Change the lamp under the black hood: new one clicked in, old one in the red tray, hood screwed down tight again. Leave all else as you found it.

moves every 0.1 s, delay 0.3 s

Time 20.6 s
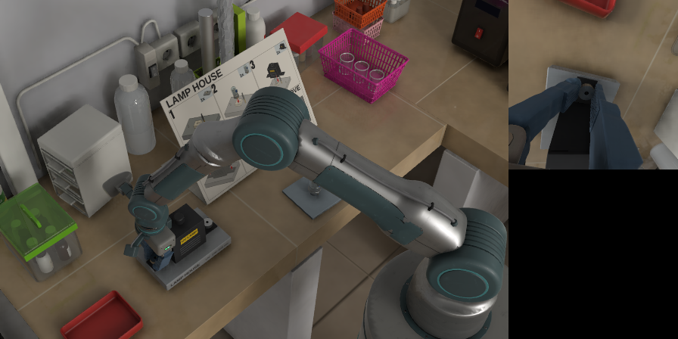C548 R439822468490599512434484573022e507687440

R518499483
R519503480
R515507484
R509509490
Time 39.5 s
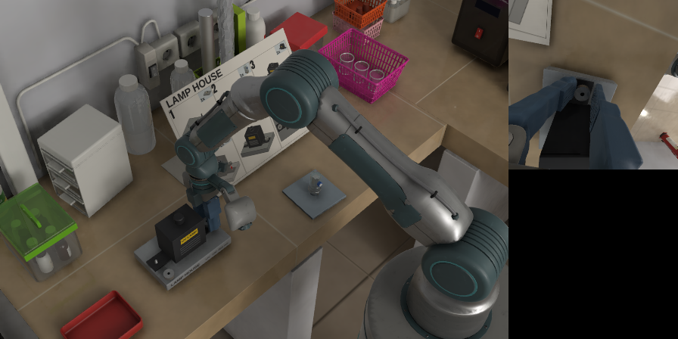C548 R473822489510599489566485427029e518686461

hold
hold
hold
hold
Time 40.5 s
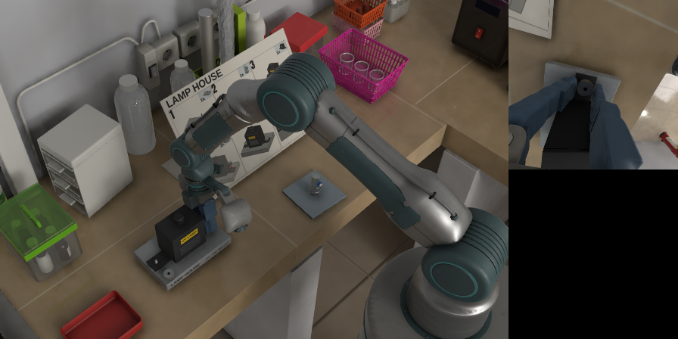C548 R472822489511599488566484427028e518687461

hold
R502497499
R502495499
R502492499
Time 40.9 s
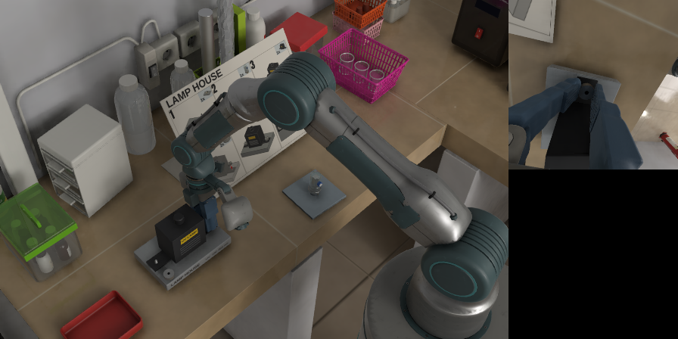C548 R473822490510599488566484427022e518687461

R501491501
R496493506
R490496512
R486500517
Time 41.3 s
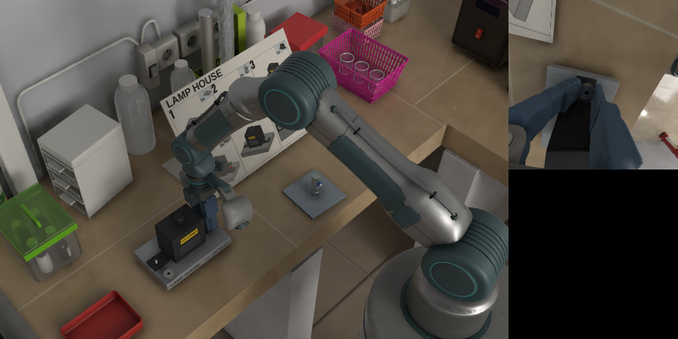C548 R473821490511599488566484427022e518686461

R484504519
R488507515
R493509509
R497507503
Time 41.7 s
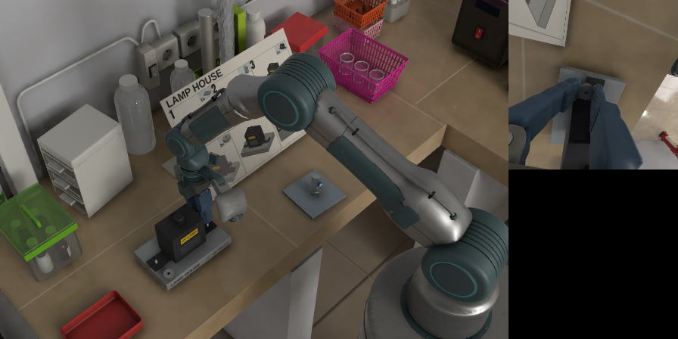C548 R469819495511599488566484427022e517689463

R500505500
R501501500
hold
R501499500
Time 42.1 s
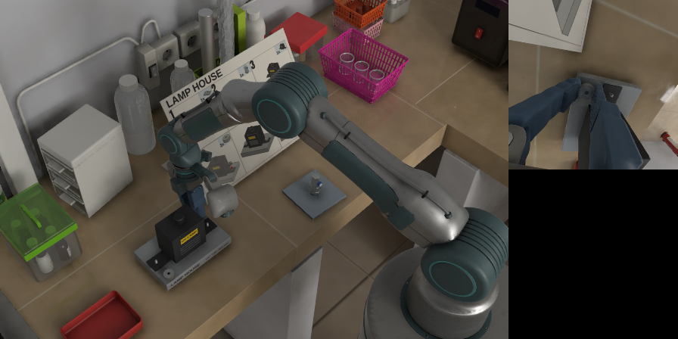C548 R465823499511599488566484427022e515696465

hold
R501499499500499500510
hold
hold
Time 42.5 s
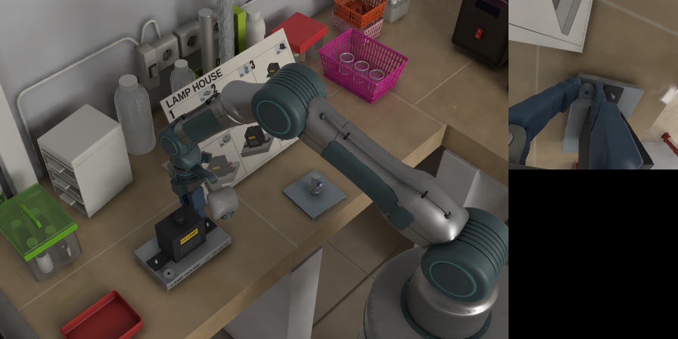C548 R465824499511599488566484427022e515696465

hold
R502498500
R502497499
R503495498
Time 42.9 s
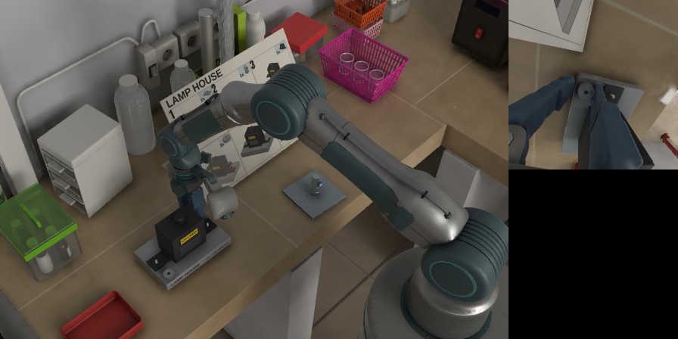C548 R464824499511599488567484427032e515696465

R503486498
R502475499501502501510
R500458499504507504500
R499447498508513509500
R498447497512523515500
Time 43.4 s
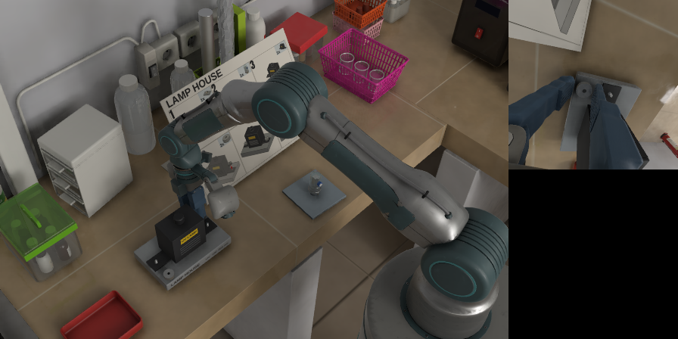C548 R465822499511599489567484427032e516694465

R498457495513530520500
R496466491511533524500
R496473486509534527500
R495480479504534530500
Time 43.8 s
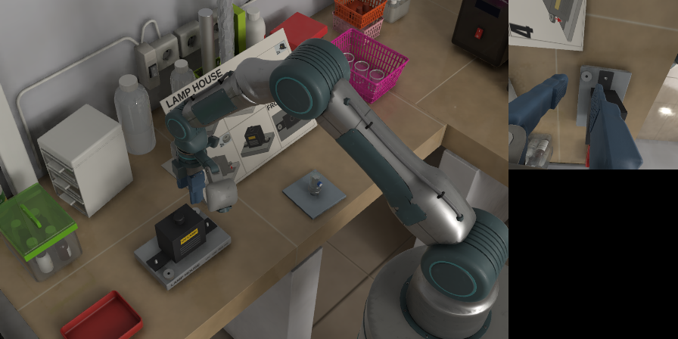C548 R464803498497600499552501414042e525675457

R495485474500532532500
R496490470497527531500
R494493463494522529500
R494497462493516525500
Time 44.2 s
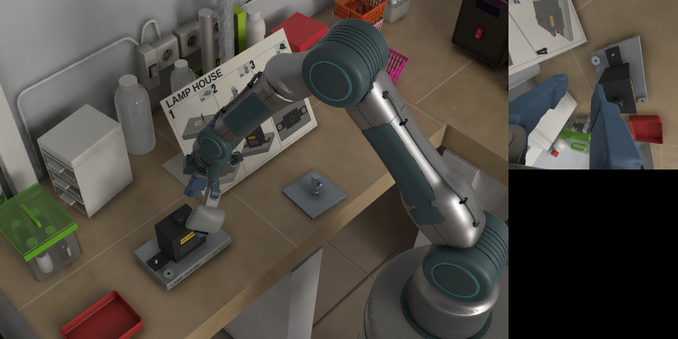C548 R462792492464591522499523403042e535659446

R495502472494510518500
R495505483496504511500
R498504492
R500500498
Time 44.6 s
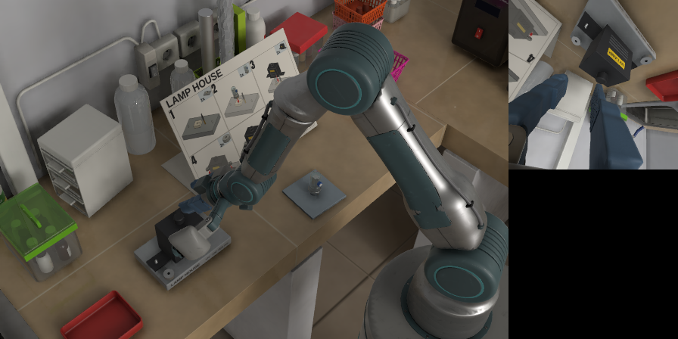C548 R460790478440573534458508409042e534656438

hold
hold
hold
R497504502
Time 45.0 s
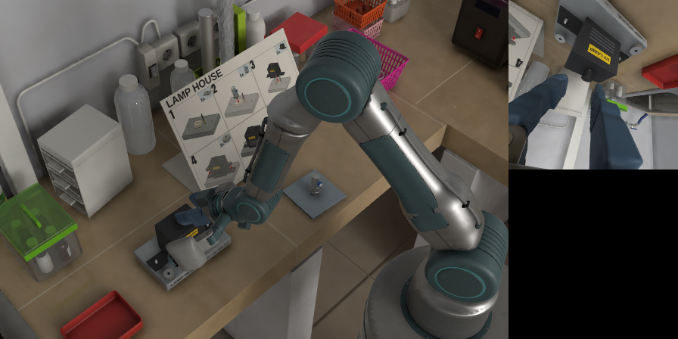C548 R458791473435568534455500411042e531659438

R492509504
R487515506
R486516507
R490512507
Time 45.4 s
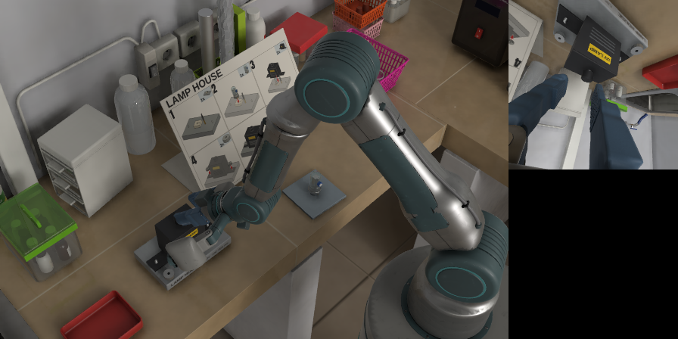C548 R457793474435568533455501411042e530659438

R496506506
R500501504
hold
hold
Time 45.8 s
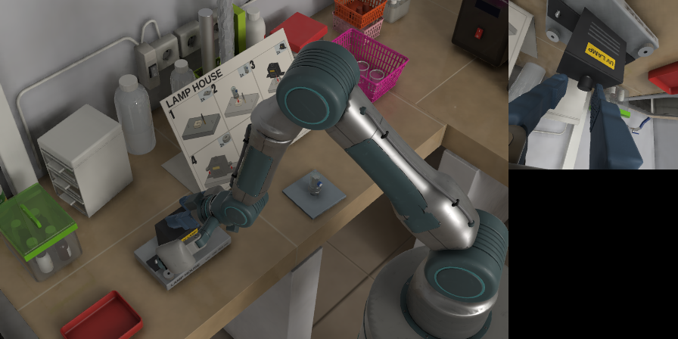C548 R451799477435568533455501411042e524666441

R501499499500500500460
R501499499500500500460
R501499500500500501460
R502498500500500501468
hold
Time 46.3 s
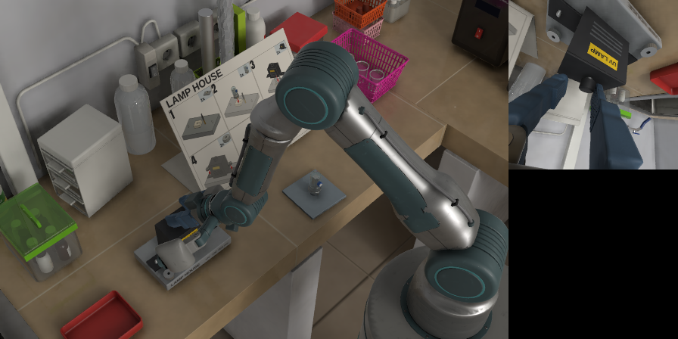C548 R451799478435568533455501411042e524666442

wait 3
R501497500
R501494500
R501487500
R502477499500500500500
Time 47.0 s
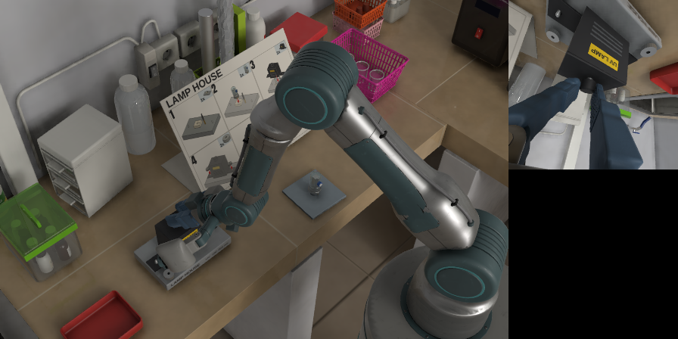C548 R451800478434568533455500411023e524667442

R502461499
R499448502
R488450513500501500500
R475462526500502500500
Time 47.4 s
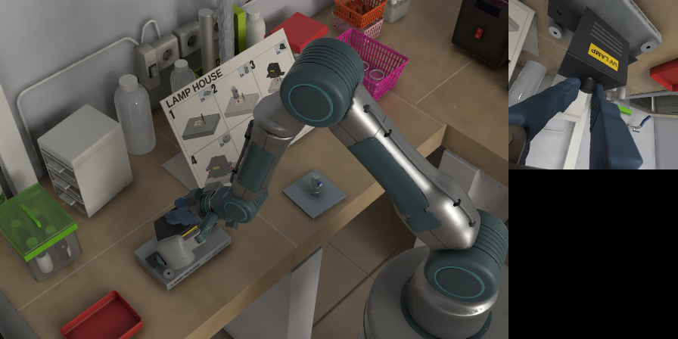C548 R451795478435568533455500411023e527663441

R462480538500503500500
R457495544501503501500
R460513541501503501500
R467529534501503501500
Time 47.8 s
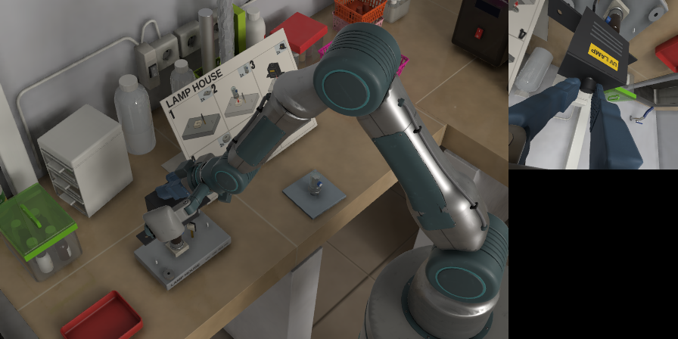C548 R446776483435569534454500411023e537654437

R481546521
R494556508
R501551501
R503539499
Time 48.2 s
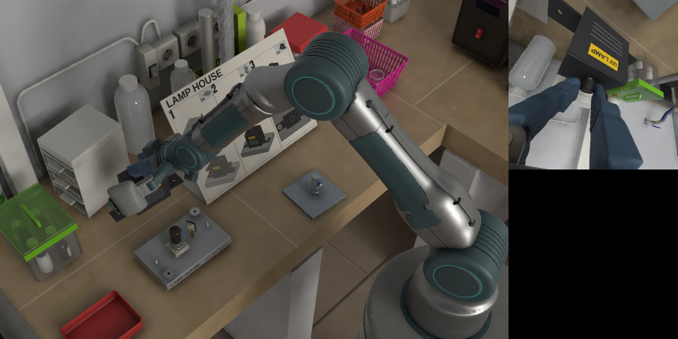C548 R429782500437569537450500414023e526666446

R503524499
R503513499
R502504499
hold
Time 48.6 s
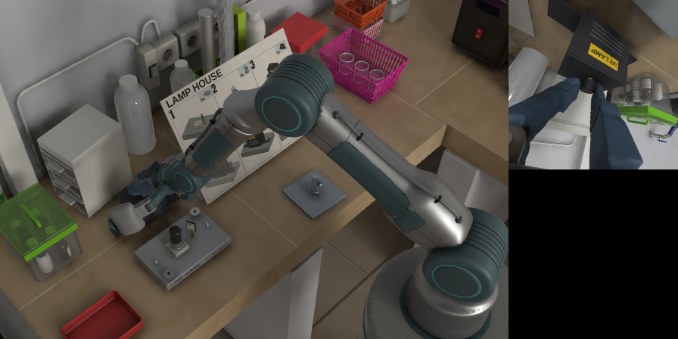C548 R426803503437568538449500414023e516681451

hold
R501500499500500500515
hold
hold
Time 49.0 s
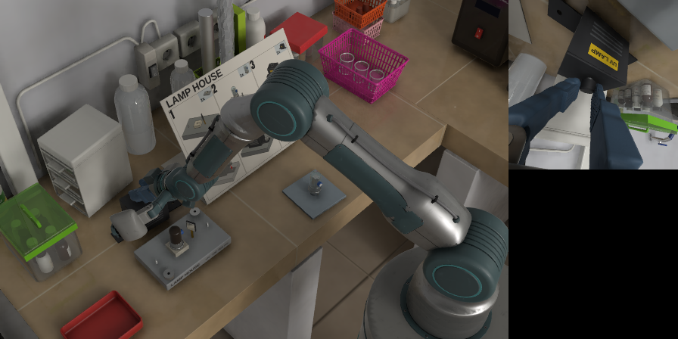C548 R427807502437568537449500414023e514684452

hold
hold
hold
hold
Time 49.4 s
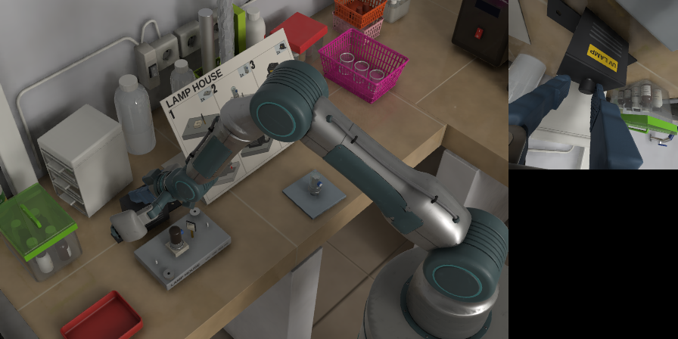C548 R426807502437568537449500414038e514684452

R500497498
R501492496500499499500
R503483494
R509483487500493491506
R516490475501482479500
R520497468502474470500
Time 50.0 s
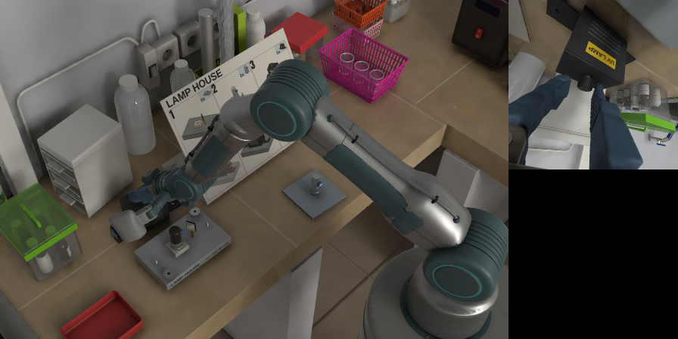C548 R426805501437568537450501413038e515683452

R522500468503471467500
R521501470504470465500
R521501471504470465500
R521499474505470465500
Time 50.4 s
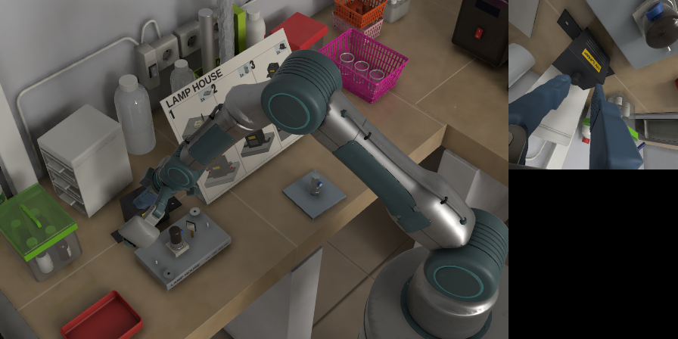C548 R433802491453585524478515404038e519675448

R522499475505471465500
R522498474505473465500
R523498473505475466500
R521500477504480471500
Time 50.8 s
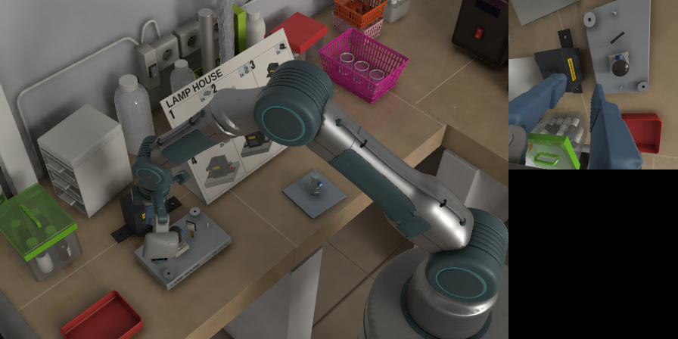C548 R441802480490598518530520407044e515676442

R518504485503487479500
R513505492502493488500
hold
hold
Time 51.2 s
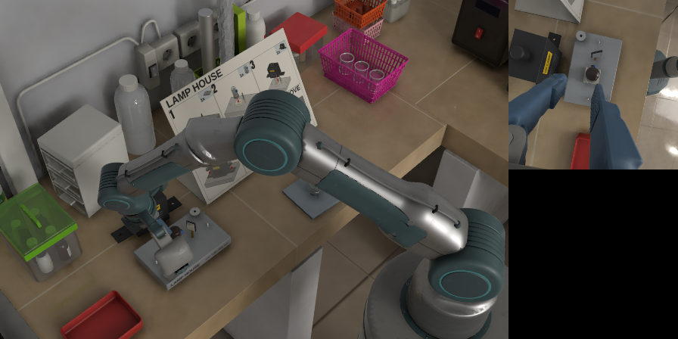C548 R449802470526593526564504423044e507684434

hold
hold
hold
hold
hold
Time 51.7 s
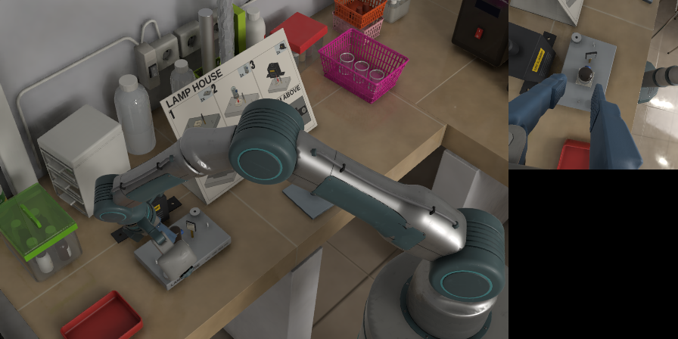C548 R451803469531591529567500426044e505687432

R505509504
R509520508
R511526510
R510524509
R508519509
R505514508
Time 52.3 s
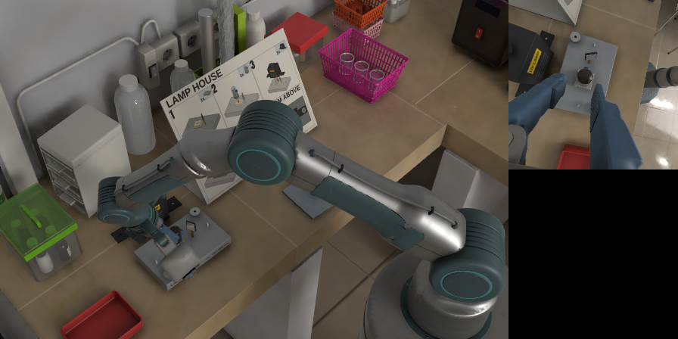C548 R453808470531591529567500426044e504689433

R502507504
hold
hold
R502498499500500500460
